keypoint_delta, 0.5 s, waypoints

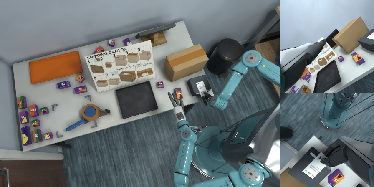R 415 1347 404, -23 56 79, 16 83 -54, 9, tips 15 35 125, 21 58 126, 4 60 125. L 193 1231 282, -13 91 38, 30 40 -87, 30, tips 55 -104 74, 26 -143 97, 4 -154 102. Base. Camera 2226, -1 96 30, 100 1 0

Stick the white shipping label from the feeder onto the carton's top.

R500500500502508495499492505t500506499i500491499m500495499 L500500500501502496499498504t500499501i500500500m500500500 B500500500
